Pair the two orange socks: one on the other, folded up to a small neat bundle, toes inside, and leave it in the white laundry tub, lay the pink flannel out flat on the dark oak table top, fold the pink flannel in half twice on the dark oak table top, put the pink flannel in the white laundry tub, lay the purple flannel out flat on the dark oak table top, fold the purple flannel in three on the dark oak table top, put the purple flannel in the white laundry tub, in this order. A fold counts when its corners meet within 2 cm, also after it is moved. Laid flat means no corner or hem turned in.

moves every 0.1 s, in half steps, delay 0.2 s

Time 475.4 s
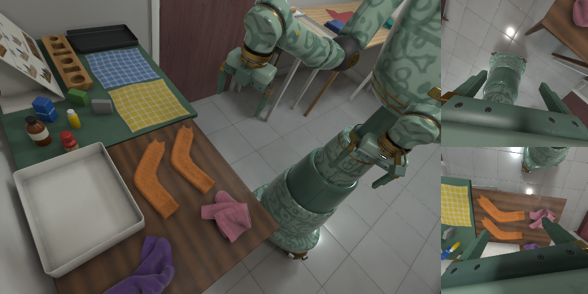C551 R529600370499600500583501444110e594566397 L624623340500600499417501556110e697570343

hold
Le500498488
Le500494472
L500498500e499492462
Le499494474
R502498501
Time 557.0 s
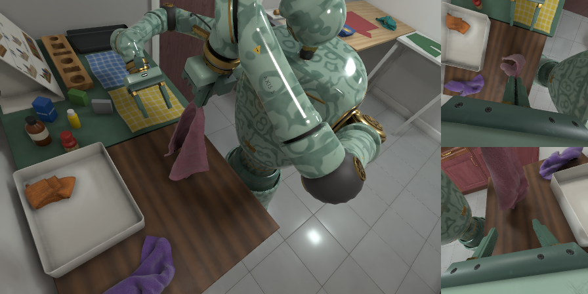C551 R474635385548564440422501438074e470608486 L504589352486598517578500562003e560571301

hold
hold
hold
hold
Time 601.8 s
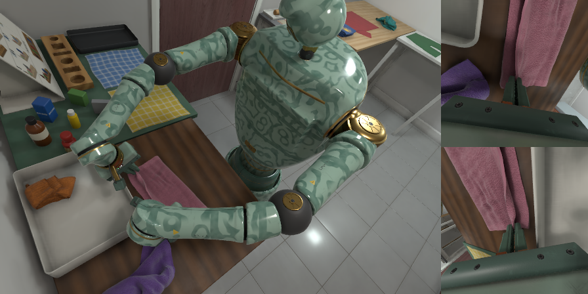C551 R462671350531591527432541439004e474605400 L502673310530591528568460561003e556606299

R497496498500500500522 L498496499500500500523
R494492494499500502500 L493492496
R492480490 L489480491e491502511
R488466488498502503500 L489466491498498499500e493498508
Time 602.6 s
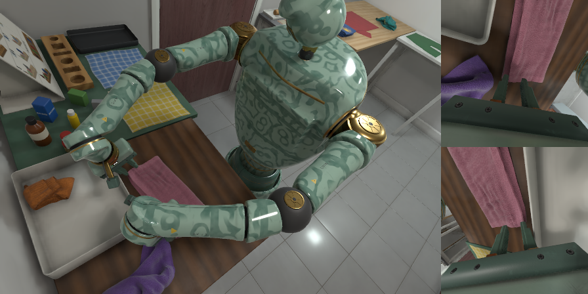C551 R460663347528593524427537442026e475602398 L500666308528592526565462566026e556604299

R523466481502554527500 L528466524472448511500
R523466481502556527500 L529468526473446514500
R523466481501558526500 L529468526475444518500
R526466480499560525500e491492515 L529468526477444519500
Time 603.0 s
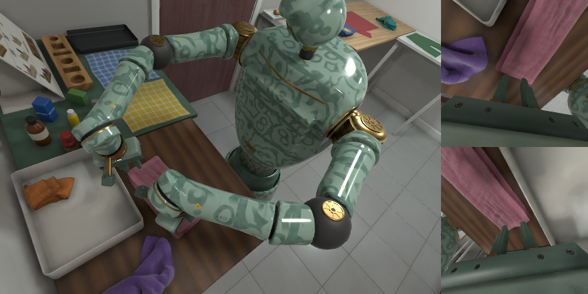C551 R464655343520597517407524473026e471595403 L504658312513598513541482589026e566593290

R526468480497560521500 L529470526481444521500
R524468479495560520500 L529470526484444523500
R521468480495558520500 L530472525487446522500
R522470483494554518500 L526474523489452522500
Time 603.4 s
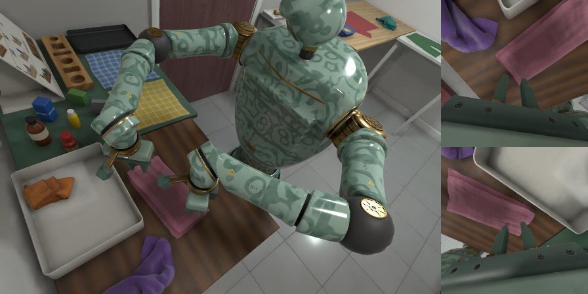C551 R470647338508599507403507522026e469592407 L511650318492600496497504600026e577579285

R517478487493540512500 L520480517491464518500
R510484492495526509500 L513486510496476511500
R505492496498514503500 L506492506499488506500
hold
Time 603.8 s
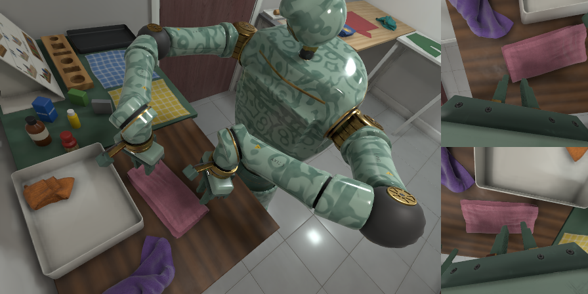C551 R473642335500600500414500550026e469591407 L515646322481597486469508595026e580571286

hold
hold
L497506498500508496500
L492512493500520493500
L485522486499538490500
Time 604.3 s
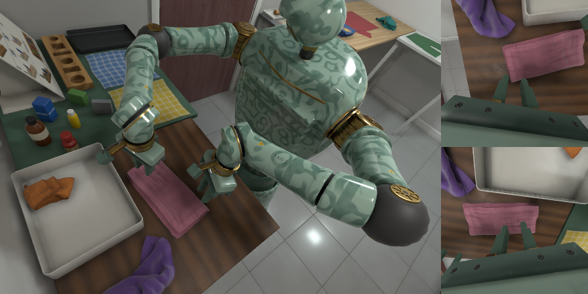C551 R474641335500600500415500552026e469591407 L515646322481597485468508594026e580571286

L481532482499552486500
L477538477500560484500
L475540476500564484500
L474540477502566485500
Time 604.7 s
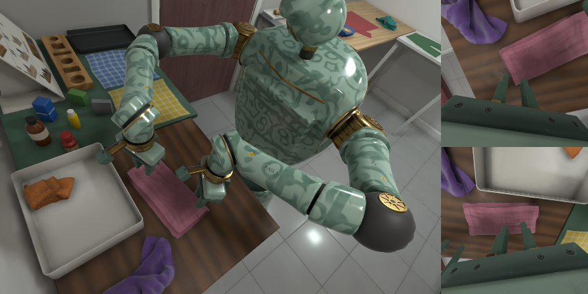C551 R474641335500600500415500552026e469591407 L512652318487599490499510600026e577580285

L474540477504566486500
L477540477505566487500
L477540477506564490500
L481542482506552494500
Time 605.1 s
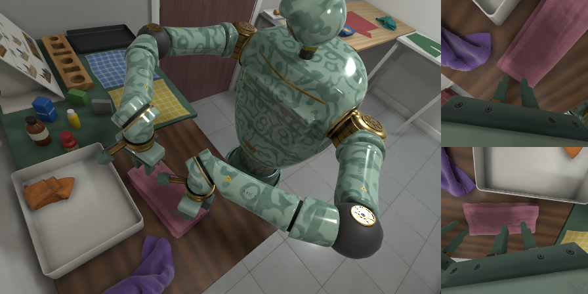C551 R474641335500600500415500552026e469591407 L506661313496600498547504588026e573591285

L487544487505536496500
L494546494502520497500
L497542501
L500532500
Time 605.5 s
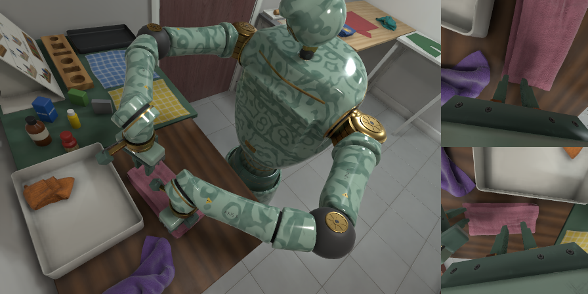C551 R474641335500600500415500552026e469591407 L503669310502600503572497569026e570599287

L500520500499500502500
L500510500
hold
hold
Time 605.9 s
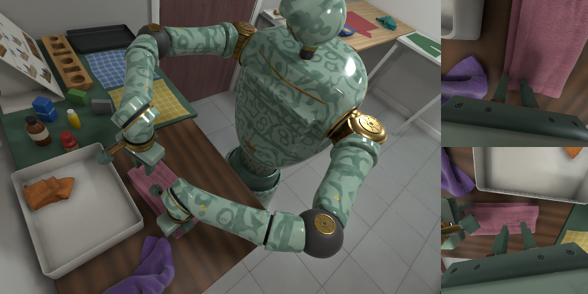C551 R474641335500600500415500552026e469591407 L502677309503600503575496566026e569604288

L502500501500500500490
L502500501500500500490
L500500500500500500492
L500500500500500500492
